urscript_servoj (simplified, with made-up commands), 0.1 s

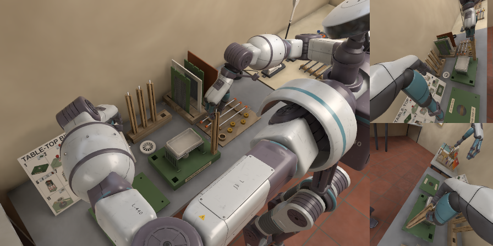R joints 62 34 -68 130 67 -72 -1, 395 88 284, -1 -1 -100, 5 100 -1, 6, tips 22 40 153, 23 77 155, 9 56 79. L joints 56 105 -52 115 121 -53 -41, 458 519 428, 0 0 -100, -71 71 0, 119, tips 22 14 152, 30 -130 154, 6 -130 154. Torso joints 562. Base. Camera -192 769 1241, 50 -43 -75, -66 -75 0
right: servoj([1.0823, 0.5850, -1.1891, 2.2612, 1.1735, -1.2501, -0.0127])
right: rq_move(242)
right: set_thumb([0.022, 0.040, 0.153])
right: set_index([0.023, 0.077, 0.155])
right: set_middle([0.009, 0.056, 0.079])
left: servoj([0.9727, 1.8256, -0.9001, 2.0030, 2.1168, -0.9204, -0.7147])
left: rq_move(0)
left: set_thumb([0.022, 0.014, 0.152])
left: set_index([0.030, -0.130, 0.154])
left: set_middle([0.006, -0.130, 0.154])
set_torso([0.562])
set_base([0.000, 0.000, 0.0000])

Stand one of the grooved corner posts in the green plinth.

right: servoj([1.0744, 0.5864, -1.1945, 2.2576, 1.1645, -1.2439, -0.0184])
right: rq_move(255)
right: set_thumb([0.025, 0.060, 0.147])
right: set_index([0.026, 0.057, 0.148])
right: set_middle([0.009, 0.055, 0.080])
